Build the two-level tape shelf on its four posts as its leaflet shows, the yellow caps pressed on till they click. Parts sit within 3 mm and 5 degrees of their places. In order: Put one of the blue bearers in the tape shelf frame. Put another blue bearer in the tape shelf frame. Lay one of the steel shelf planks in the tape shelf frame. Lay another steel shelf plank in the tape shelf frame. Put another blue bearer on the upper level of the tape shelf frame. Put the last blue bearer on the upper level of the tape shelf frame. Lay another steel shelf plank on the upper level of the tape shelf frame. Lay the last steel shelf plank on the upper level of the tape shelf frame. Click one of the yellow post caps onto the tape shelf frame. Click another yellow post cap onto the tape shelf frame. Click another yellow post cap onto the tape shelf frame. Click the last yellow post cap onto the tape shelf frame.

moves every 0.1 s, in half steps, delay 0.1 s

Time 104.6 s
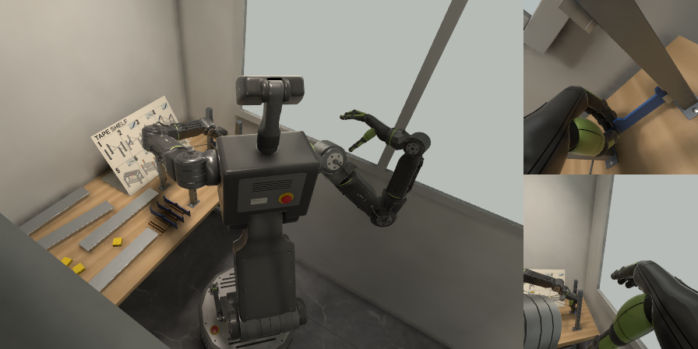C543 R588654471427564525475442577096t515488623i521606624m504606625r487607622l472604602e628713434 L466754566492599512449506414000t515457623i523443625m506443624r490458556l478458551e416684481

L498496498t500499500i500501500m500501500r500500499
Lt500502500i500498500m500498500r500501500
Lt500504500i500496500m500496500r500501500
Lt500510500i500492500m500492500r500501502l500501501
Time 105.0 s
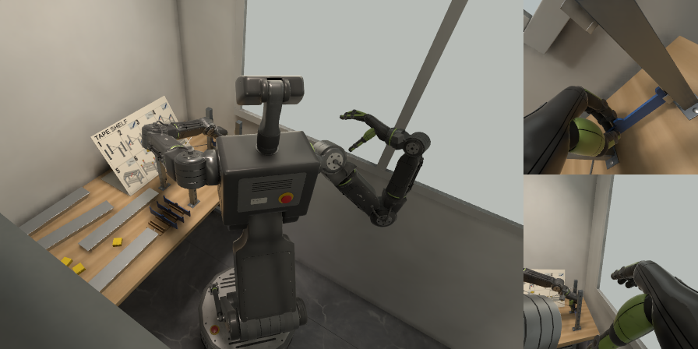C543 R588654471427564525475442577096t515488623i521606624m504606625r487607622l472604602e628713434 L466753566492599512449506414003t515459623i523441625m506441625r490459556l478458551e416683482

Lt500511500i500492500r500501506l500501503
Lt500509501i500497500m500497500r500500505l501502506
Lr500500503
Lm500501500r500500502l500500502
